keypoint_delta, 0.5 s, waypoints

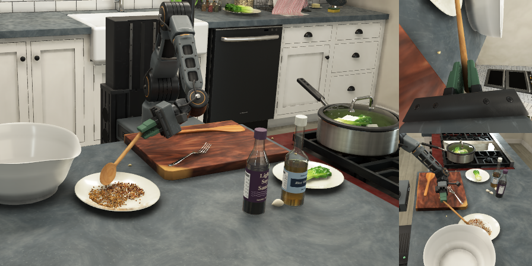R -133 619 1754, -81 39 -45, -39 -92 -9, 11. Camera 1638, 2 33 94, 100 -5 0

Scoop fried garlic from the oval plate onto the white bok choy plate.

R500507500496490498505511500
